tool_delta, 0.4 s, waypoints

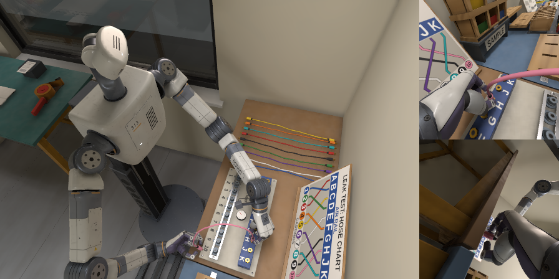R -133 1179 298, 91 -1 -40, 40 0 91, 15, tips 17 26 106, 17 68 108, 6 44 74, -10 40 66, -21 39 60. L 82 1141 323, -34 92 -20, -51 0 86, 1, tips 16 -36 124, 16 -58 126, 7 -45 63, -10 -43 56, -22 -42 51. Base. Camera 1203, -7 81 58, 100 8 0

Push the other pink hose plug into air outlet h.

R499500500500500500501t500500500i500500500m500500500r500500500l500500500 L500501499500500500499t505472488i506529486m500501501r500501500l501500500 B500500500
